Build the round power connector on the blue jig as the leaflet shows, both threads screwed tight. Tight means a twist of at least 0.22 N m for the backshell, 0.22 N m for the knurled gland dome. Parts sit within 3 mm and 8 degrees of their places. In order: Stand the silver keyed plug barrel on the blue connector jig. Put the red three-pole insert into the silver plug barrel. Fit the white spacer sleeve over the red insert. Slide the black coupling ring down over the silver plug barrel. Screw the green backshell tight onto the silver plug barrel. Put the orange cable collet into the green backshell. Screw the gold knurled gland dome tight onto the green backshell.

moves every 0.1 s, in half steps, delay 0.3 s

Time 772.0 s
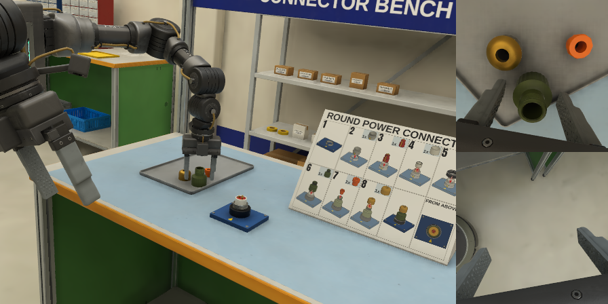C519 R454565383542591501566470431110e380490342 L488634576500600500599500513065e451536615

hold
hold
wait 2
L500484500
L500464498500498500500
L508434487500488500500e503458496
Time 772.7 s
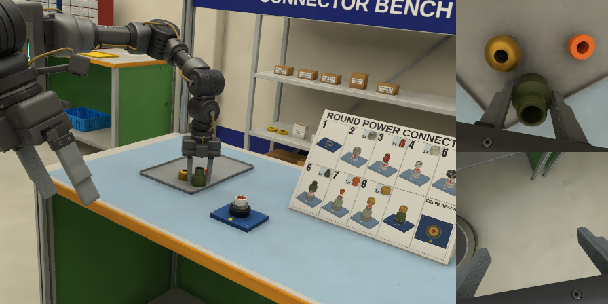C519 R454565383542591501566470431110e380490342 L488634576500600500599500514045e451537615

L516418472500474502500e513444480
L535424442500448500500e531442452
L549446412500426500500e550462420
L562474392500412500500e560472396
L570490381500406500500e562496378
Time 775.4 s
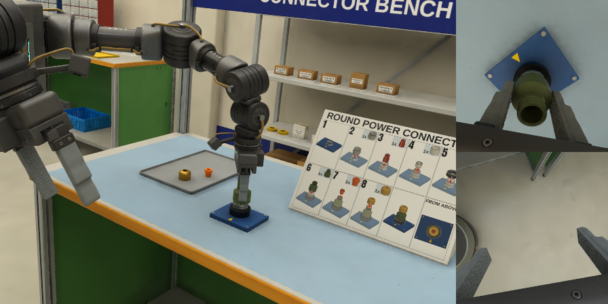C519 R454565383542591501566470430110e380490342 L518622526500600500495500600045e472533561

L500500500
L500504500
L500506500
L500510500
L500510500
L498512500
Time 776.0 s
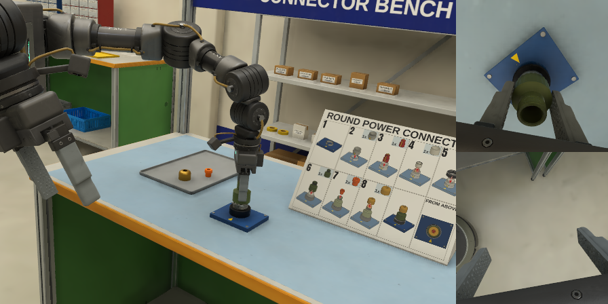C519 R454565383542591501566470430110e380490342 L517623526500600500495500600045e472534561

L500510500
L500508500
L500502500
hold
L500502500500498500500
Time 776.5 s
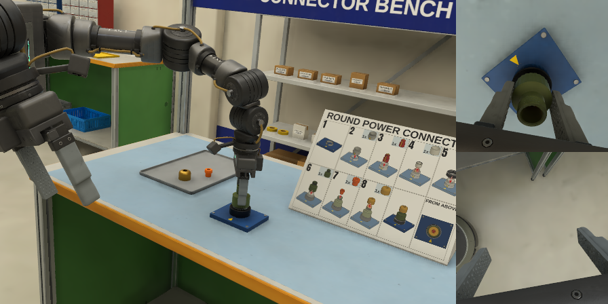C519 R454565383542591501566470431110e380490342 L517625526500600500495500600045e472535561

hold
L500502500500500500500
L500502500500506500500
L500500500500528500500
L500500500500554500500e501482496
L500500500500588500500
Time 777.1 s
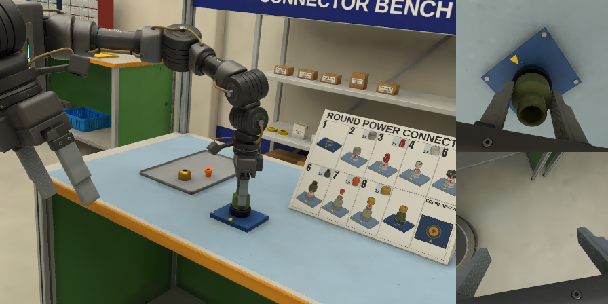C519 R454565383542591501566470430110e380490342 L517625526500600500495500600045e472535560

L500500500500610500500
L500500500500622500500
L500500500500624500500
L500500500500626500500
L500500500500626500500e499490494
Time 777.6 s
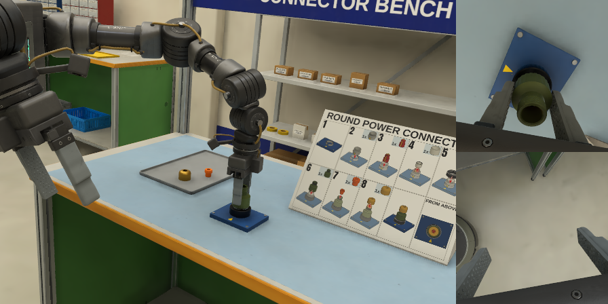C519 R454565383542591501566470431110e380490342 L517625526500600500558500581045e472530559

L500500500500626500500e500500500
L498500500500624500500e500504502
L498500500500624500500e500506502
L498500500500624500500e500502500
L498500500500626500500e500500500
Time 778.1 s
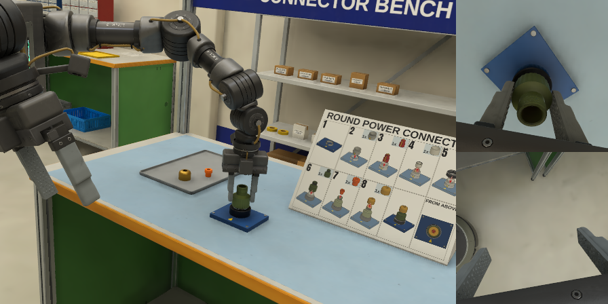C519 R454565383542591501566470431110e380490342 L518625526500600500600500494045e471528558

L498500500500626500500e500500500
L498500500502626500500e500504498
L498500502502626500500
L498500502500626502500e500498498
L498500502500626502500e500506500
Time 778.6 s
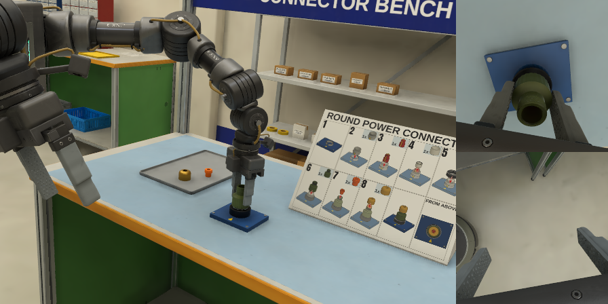C519 R454565383542591501566470430110e380490342 L518625526500600500540500408045e471528558

L498500502500624500500e500504502
L498500502500626500500e500498500
L500500502500628500500e500498498
L500500502500626500500e500502500
L500500502500626500500e500498500
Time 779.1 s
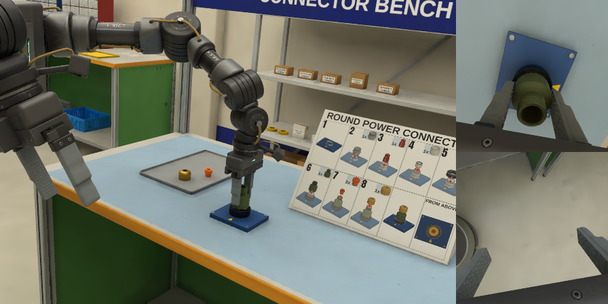C519 R454565383542591501566470430110e380490342 L517625525500600500436500423045e471528558

L500500502500620500500
L500500502500600500500
L500500502502576500500
L500500502502542500500
L500500502500516500500
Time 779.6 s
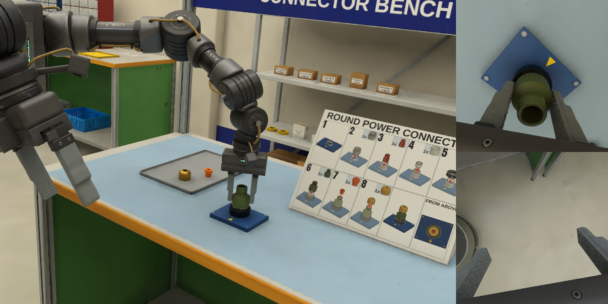C519 R454565383542591501566470430110e380490342 L517626526500600500403500522045e471527558

hold
hold
L500500500500498500511
L500500500500494500500
L500500500500480500500
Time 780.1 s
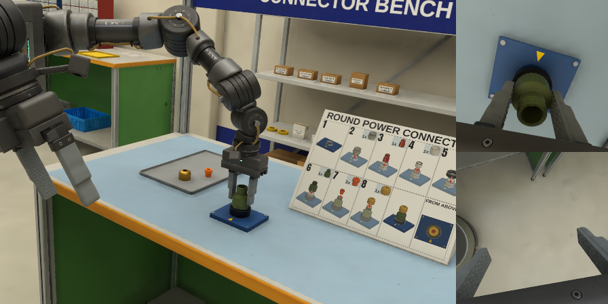C519 R454565383542591501566470430110e380490342 L517626526500600500417500556045e471525556

L500500500500462500500
L500500502500432500500
L500500500500406500500
L500500500500390500500
L500502500500386500500
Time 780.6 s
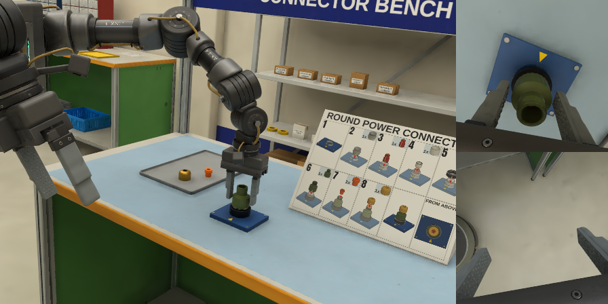C519 R454565383542591501566470431110e380490342 L517626526500600500408500539056e471526557

L500500500500386500500
L498500500500384500500
L500500500502384500500
L500500502502384500500e500520500
L500500500500386500500e500510502
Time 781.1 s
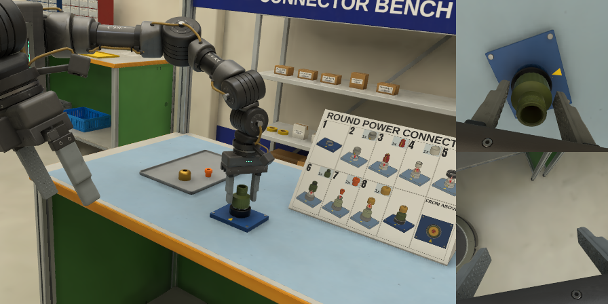C519 R454565383542591501566470431110e380490342 L517626526500600500411500454056e472532559

L500500500500386500500e500504502
Re500500500 L498500500500386500500e500498500
L498498500500384500500e502494500
L500496500500384498500
L500502500500384500500e500504500
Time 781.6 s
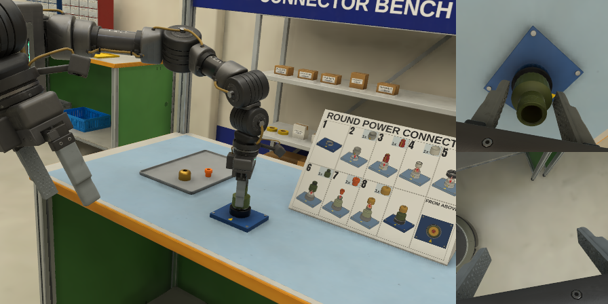C519 R454565383542591501566470430110e380490342 L517626526500600500493500400056e472536560

L500502500500386500500e502498498
L500500500500384500500e502494498
L500500500500384500500e500502500
L500498500500386500500e502498498
L500500500500384500500e500500498
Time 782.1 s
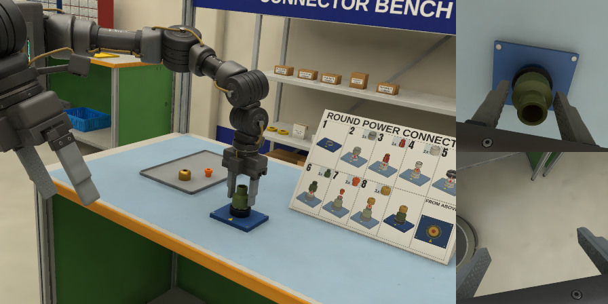C519 R454565383542591501566470431110e380490342 L517626526500600500587500451056e472536560

L500500500500384500500e500502500
L500500500500386500500e500502500
L500500502500386500500e500494500
L500498500500390500500
L498498500500400500478e500500500
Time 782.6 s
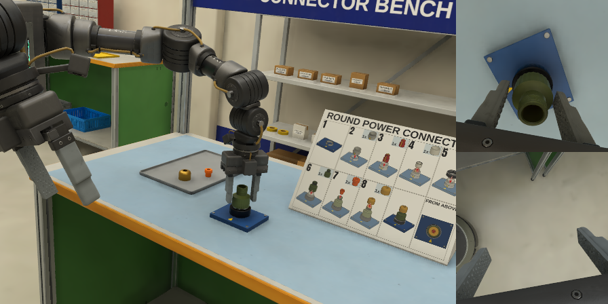C519 R454565383542591501566470430110e380490342 L517626526500600500587500549056e472536560

L498502500500428500500
L500500502500458500500
hold
L500500502500506500500
L500500500500542500500e499484496
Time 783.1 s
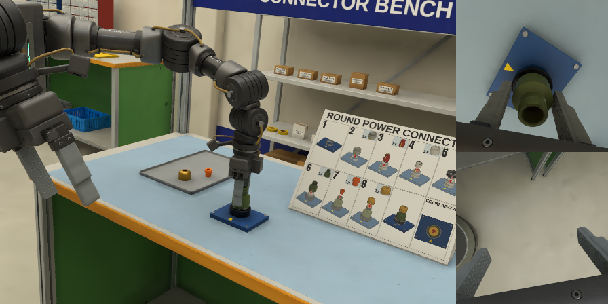C519 R454565383542591501566470431110e380490342 L517626526500600500527500596046e472536560

L500500500500574500500
L500500500500598500500
L500500500500610500500
L500500500500614500500
L500500500500616500500
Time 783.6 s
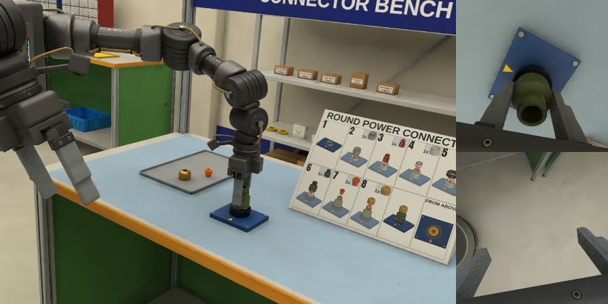C519 R454565383542591501566470431110e380490342 L517626526500600500553500585045e472533560

L500500500500614500500
L500500500500614500500e500488498
L498500500500614500500e500502502
L498500500500616502500
L498500502500616502500e500496498
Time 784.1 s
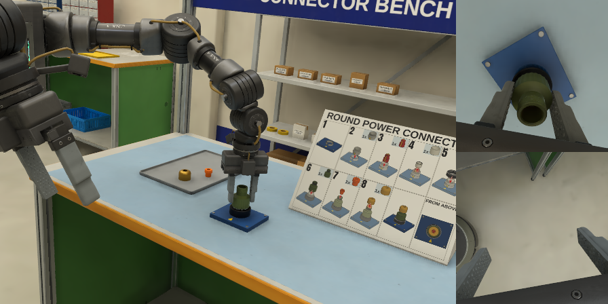C519 R454565383542591501566470431110e380490342 L517626526500600500600500500045e471528558

L498500502500616500500e500498500
L498500502500614500500e500508502
L498500502500614500500e500504500
Re500502500 L498500502500616500500e501500496
L500500502500616500500e499496494
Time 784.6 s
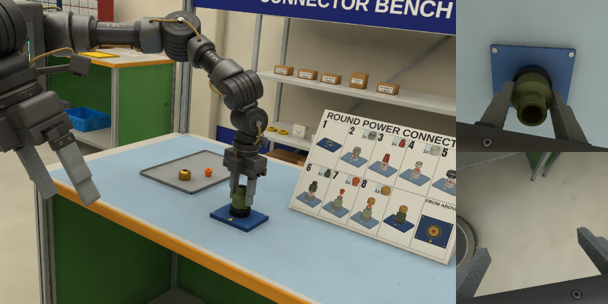C519 R454565383542591501566470430110e380490342 L518626526500600500552500415045e472528558

L498502502502616500500e500500498
L498500502502616500500e500502498
L498500502500616500500e500504502
L500502502500614502500e502502502
L500500502500614500500e500498500
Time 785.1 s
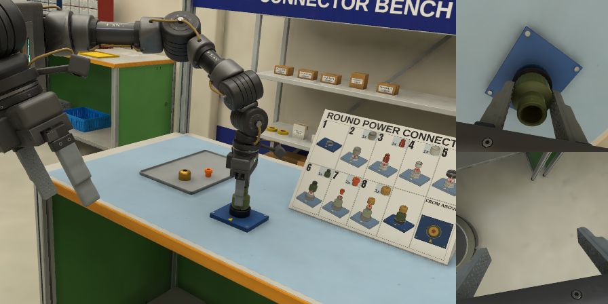C519 R454565383542591501566470430110e380490342 L518626525500600500454500411045e472528558

L500500502502616500500e501498496
L500500502500616500500e500498500
L500500502500614500500e500498500
L500500502500600500500
L500500502502576500500
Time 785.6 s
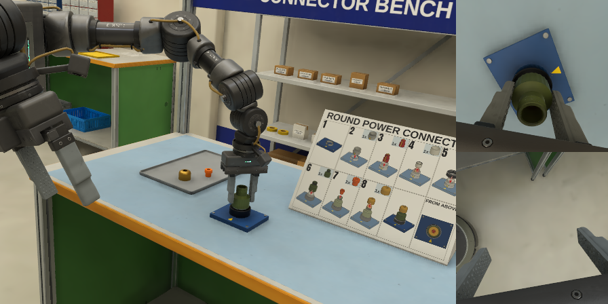C519 R454565383542591501565470430110e380490342 L517626525500600500400500492045e471528558

L500500502500544500500
L500500500500518500500
hold
hold
L500500502500496500511
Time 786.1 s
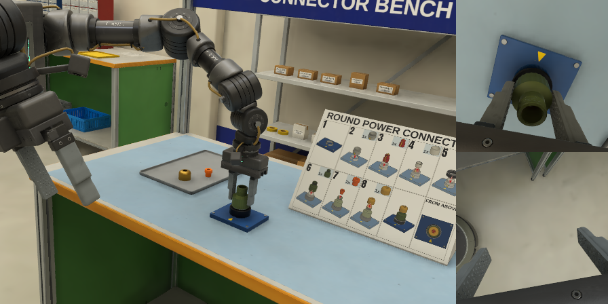C519 R454565383542591501566470430110e380490342 L517626526500600500417500555045e471526557

L500500502500492500500
L500500502500480500500
L500500500500464500500
L500500500500434500500
L498500500500406500500
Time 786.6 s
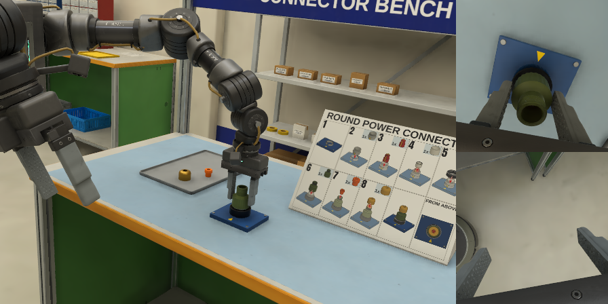C519 R454565383542591501566470431110e380490342 L517626526500600500416500554056e471526557

L500500500500390500500
L500500500500386500500
L500500500500384500500
L498500500500384500500
L498500500500384500500
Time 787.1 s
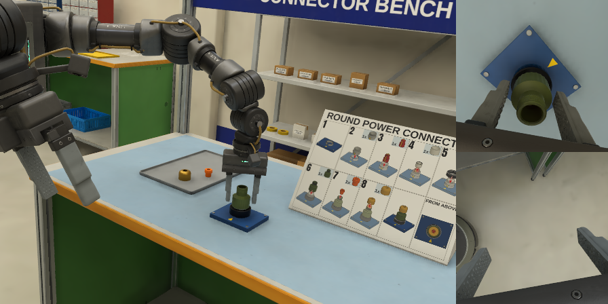C519 R454565383542591501566470431110e380490342 L517626526500600500401500483056e472532559

L500500500502386500500e500512498
Re500500500 L500500500502386500500e501498496
L500500500500384500500
L500498500500384500500e500498500
L498504502500384500500e500500502
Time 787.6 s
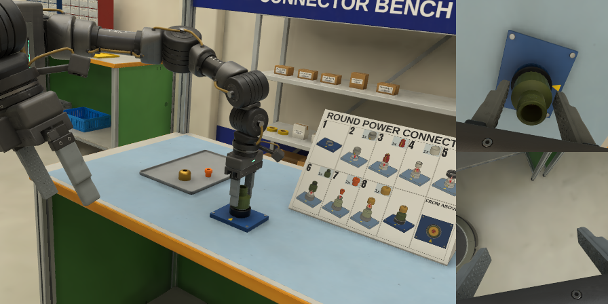C519 R454565383542591501565470431110e380490342 L517626526500600500454500411056e472536560

L500498500500386500500e502490500
L500498500500384500500
L500498500500384500500e502500500
L500500500500384500500e502502500
L500500500500384500500e502500500
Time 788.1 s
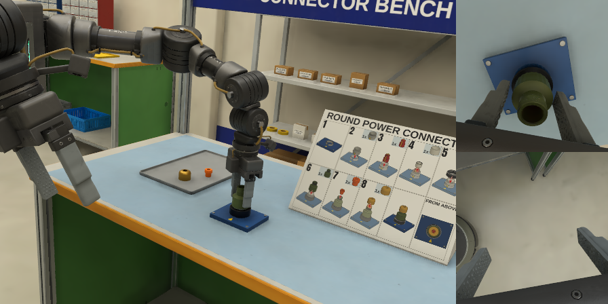C519 R454565383542591501566470431110e380490342 L517626526500600500552500414056e472536560

L500500500500384500500e500500500
L500500502500384500500e502496500
L500500500500384500500e498500500
L498500500500384500500e502502500
L498502500500384500500e500498500
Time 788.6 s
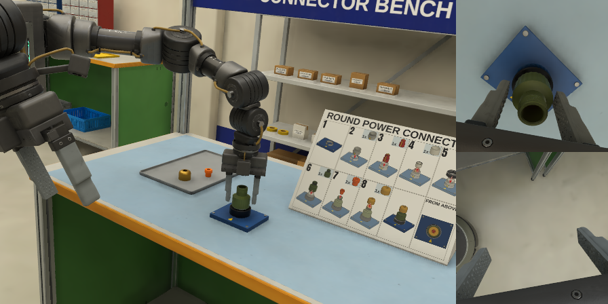C519 R454565383542591501566470431110e380490342 L517626526500600500600500499056e472536560

L500498500500388500500
L500500500500400500478e500500498
L500500502500428500500
L500500502500458500500
L500500500
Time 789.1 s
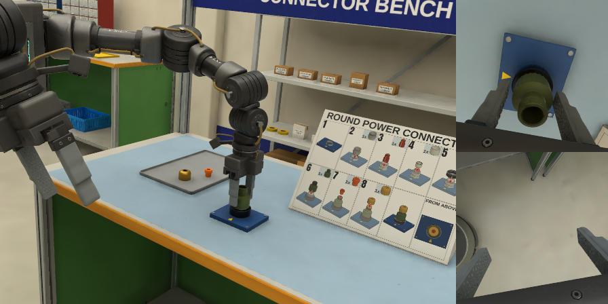C519 R454565383542591501566470431110e380490342 L517626526500600500553500585056e472536560

L500500500500506500500
L500500500500542500500
L500500500500576500500
L500500500500598500500e503476496
L500500500500610500500
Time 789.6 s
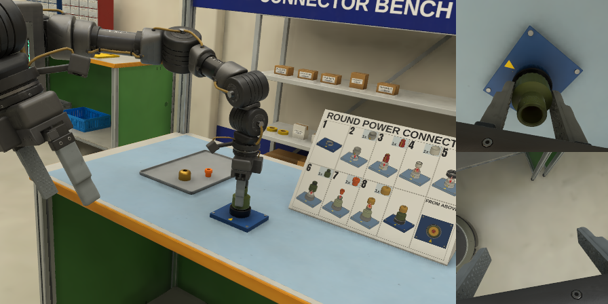C519 R454565383542591501566470431110e380490342 L517626526500600500522500598045e472537560

L500500500500614500500
L500500500500614500500
L498500500500616500500
L498500500500616500500
L498500500500614500500e499496496
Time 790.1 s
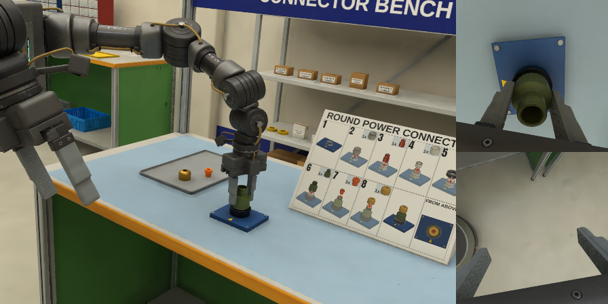C519 R454565383542591501566470430110e380490342 L517626526500600500587500549045e472531559

L498500500502616500500e500506498
L500500500500616500500e500508500
L500500500500616502500e502500498
L498500502500616500500e500496500
L498500502500616500500e500498500
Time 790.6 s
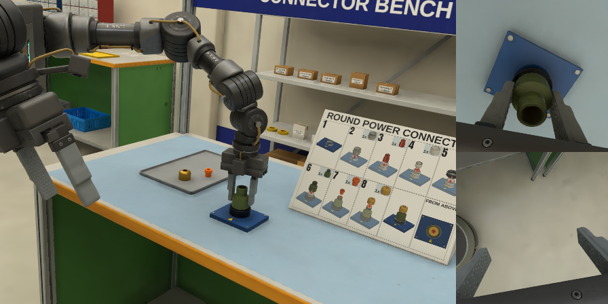C519 R454565383542591501565470430110e380490342 L517626526500600500582500442045e471529558

L498500502500614500500e500500500
L498500502502614500500e500504498
L498500502500614500500e500502500
L500500502500616500500e500502500
L500500502500616500500e499500496
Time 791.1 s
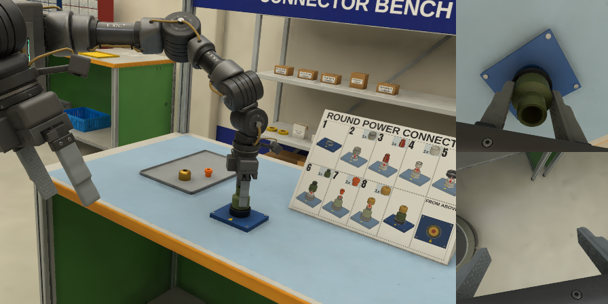C519 R454565383542591501566471430110e380490342 L518626526500600500503500400045e472528558

L500500502502614500500e501498496
L500500502500616500500e500504500
L500500502500616500500e500502500
L498500502500616500500e500502502
L498500502500614500500
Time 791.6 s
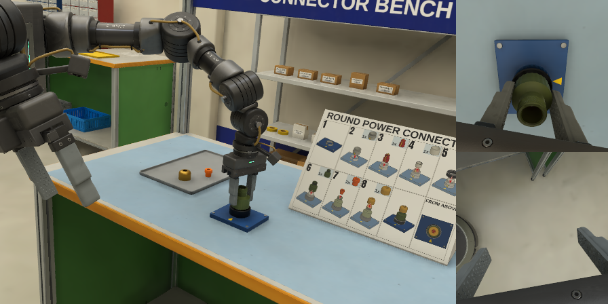C519 R454565383542591501565470430110e380490342 L517626525500600500417500444045e471528558

L500500502500598500500e499490494
L500500502500576500500
L500500502500546500500
hold
hold
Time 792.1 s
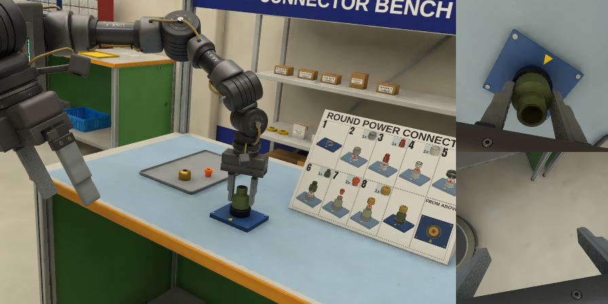C519 R454565383542591501566470431110e380490342 L517626526500600500407500538045e471527557

hold
L500500502500498500511
L500500502500494500500
L500500502500480500500
L500500500500464500500
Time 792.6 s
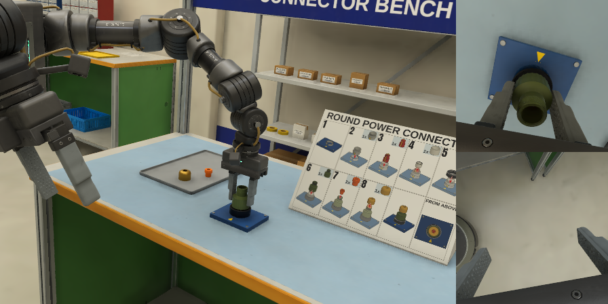C519 R454565383542591501566470430110e380490342 L517626526500600500417500555045e471526557

L498500498500432500500
L498500498502406500500
L500500500500388500500
L500500500500386500500
L500500502500384500500
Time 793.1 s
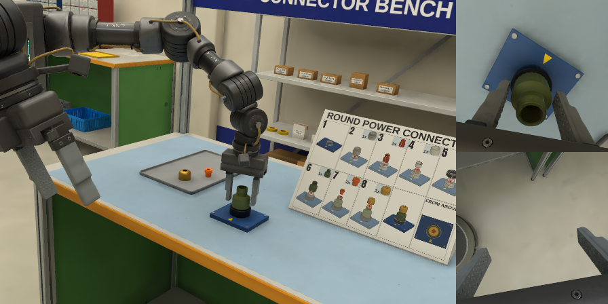C519 R454565383542591501566470431110e380490342 L517626526500600500402500522056e471528558

L500500502500384500500
L500500500500384500500
L500500500500384500500e500510502
L500500500500384500500e502500500
L500498500500382500500e502496500
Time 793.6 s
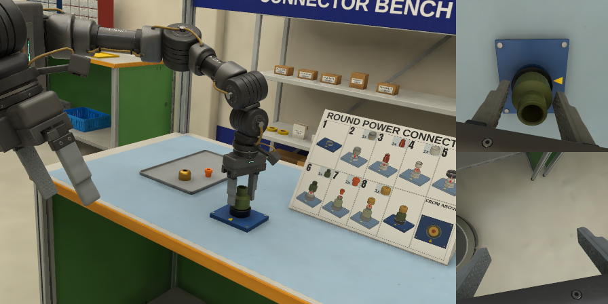C519 R454565383542591501566470431110e380490342 L517626526500600500430500428056e472535560

L498500500500382500500e502498500
L500498500500384500500
L500502500500384500500e500504500
L500502500500382500500e502496498
L500498500500382500500e500492500
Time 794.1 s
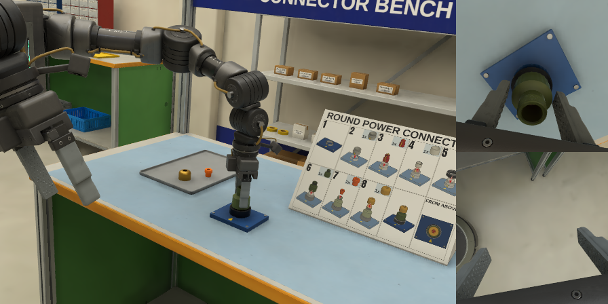C519 R454565383542591501566470431110e380490342 L517626526500600500535500406056e472536560

L498498500500384500500e500500502
L498500500500384500500e500498500
L500500502500386500500e500496500
L500500500500390500500
L500498500500400500478e502498498
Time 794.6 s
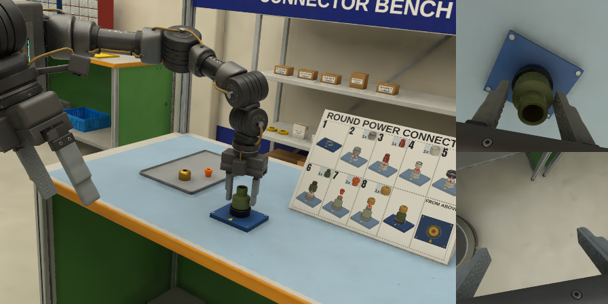C519 R454565383542591501565470430110e380490342 L517626525500600500596500472056e472536561

L500500500500428500500
L500500500500456500500
hold
L500500500500494500500
hold
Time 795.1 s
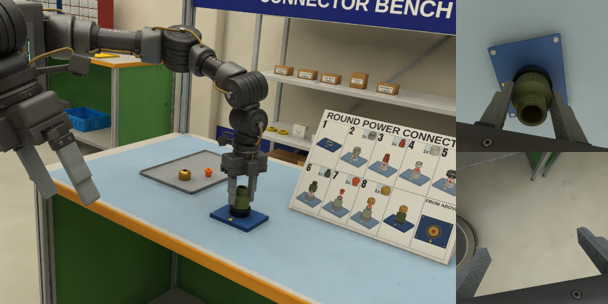C519 R454565383542591501566470431110e380490342 L517626526500600500586500551046e472536560

hold
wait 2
L500500500500528500500
L500500500500558500500
L500500500500588500500e499474494
L500500500500604500500
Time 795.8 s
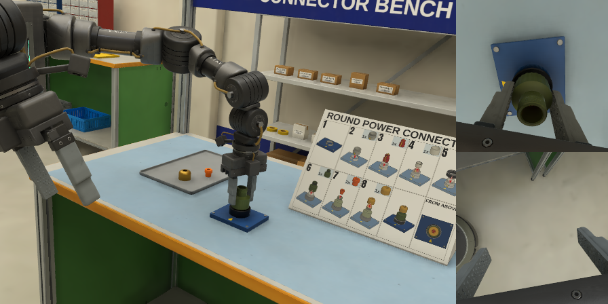C519 R454565383542591501566470431110e380490342 L517626526500600500583500556045e472536560

L500500500500614500500
L500500502500616500500
L500500502500616500500
L500500502500614500500e499488494
L500500502502614500500e501500496
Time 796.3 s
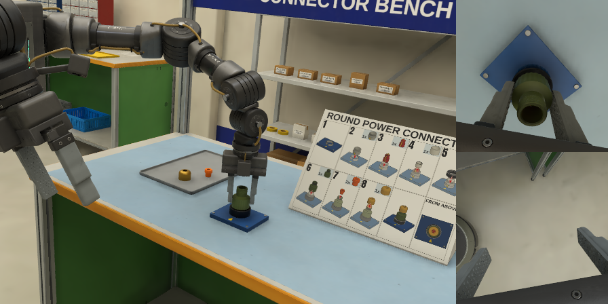C519 R454565383542591501566470430110e380490342 L517626525500600500596500474045e472530559

L500500502502616500500e502504500
L500500502500616500500e500502500
L498500502500616500500e500502502
L498500502500616500500
L498500502500614500500e499498496
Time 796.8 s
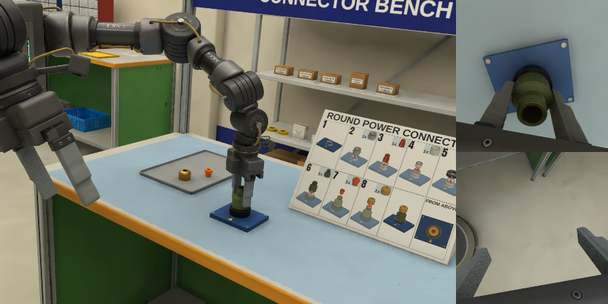C519 R454565383542591501565470430110e380490342 L518626525500600500537500407045e472529558

L500500500500602500500e500500498
L500500500500586500500e500502498
L500500500500566500500e502506502
L500500502500552500500
L498500502500538500500
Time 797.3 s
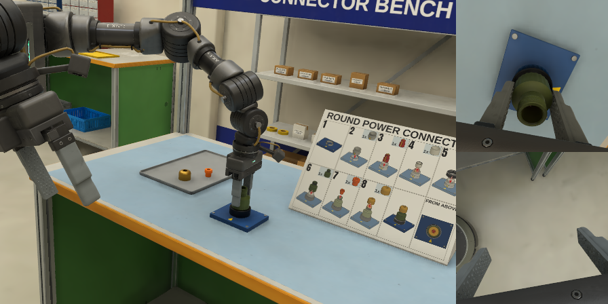C519 R454565383542591501565470430110e380490342 L517626526500600500443500418045e472529558

L498500502500532500500
L498500500500530500500e500500500
L498500500500530500500e500510502
L498500502500528500500
L500500502500528500500
